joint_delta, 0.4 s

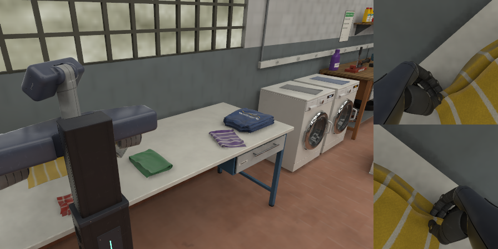R joints 8 57 -44 48 17 -60 31, 711 -121 813, 3 0 -100, 100 -5 3, 9, tips 16 39 121, 21 61 123, 4 65 123, -13 63 121, -28 65 110. L joints 15 72 -78 43 50 -50 31, 727 122 826, 3 0 -100, -100 8 -3, 0, tips 16 -44 122, 21 -59 125, 3 -58 125, -12 -54 121, -27 -55 109. Torso joints 532. Base. Camera -818 187 1611, 72 -57 -40, -62 -79 0

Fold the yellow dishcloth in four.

R503495499508498496502491t500507498i500494500m500495500r500496500l501496500 L499500500499500500499500t501489495i500510497m500505498r500500500l500500500
